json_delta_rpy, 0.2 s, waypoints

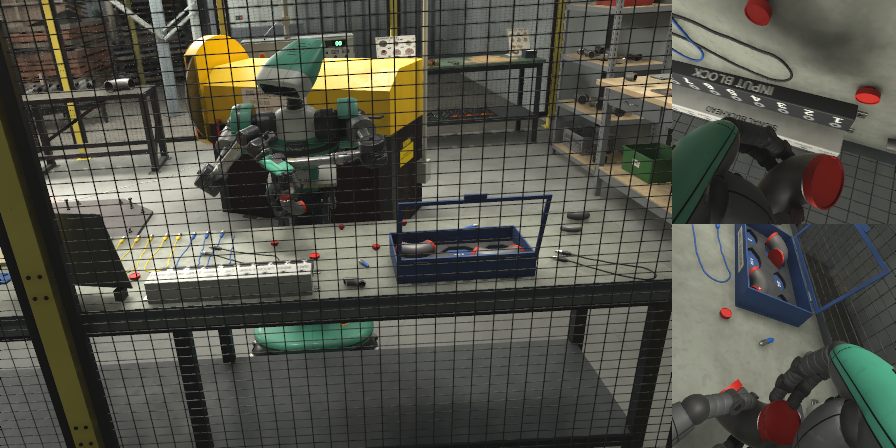R 532 -8 201, 4 5 -100, 46 89 6, 32, tips 15 21 124, 24 66 125, 6 70 123, -10 43 56, -22 42 51. L 518 4 165, 85 52 5, -40 58 70, 33, tips 15 -32 122, 28 -79 126, 7 -80 128, -10 -43 56, -22 -42 51. Base. Camera 2193 182 809, -92 -2 -40, 0 100 -6

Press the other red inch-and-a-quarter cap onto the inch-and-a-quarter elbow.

{"right": {"position": {"x": -1.5, "y": -0.8, "z": -14.1}, "rotation": {"roll": -0.6, "pitch": 0.7, "yaw": 0.0}, "grip": 0.18, "thumb": {"thumb_x": 2.5, "thumb_y": 33.4, "thumb_z": -11.1}, "index": {"index_x": -2.6, "index_y": -14.8, "index_z": -4.5}, "middle": {"middle_x": -0.1, "middle_y": -14.6, "middle_z": -3.9}, "ring": {"ring_x": -0.1, "ring_y": 0.2, "ring_z": -0.2}, "little": {"little_x": -0.3, "little_y": -0.1, "little_z": 0.5}}, "left": {"position": {"x": 0.8, "y": -0.1, "z": 7.1}, "rotation": {"roll": -0.3, "pitch": -0.9, "yaw": 0.0}, "grip": 0.19, "thumb": {"thumb_x": 3.6, "thumb_y": -27.1, "thumb_z": -12.3}, "index": {"index_x": -6.1, "index_y": 28.7, "index_z": -6.9}, "middle": {"middle_x": -1.2, "middle_y": 28.3, "middle_z": -10.4}}}
